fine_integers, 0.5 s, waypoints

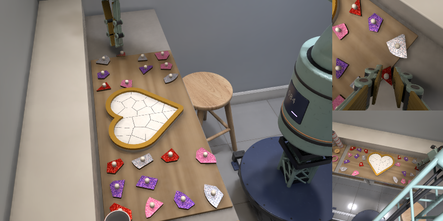R 725 -396 78, 0 31 -95, 51 -82 -27, 24. Base. Camera 772 752 783, -15 -70 -70, -98 22 -1
72525,-39590,7836,-27334,-7452,-1120,2406,0,0,0

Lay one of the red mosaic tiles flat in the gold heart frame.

70862,-39411,4152,-27278,-7506,-1036,2405,-3,16,0
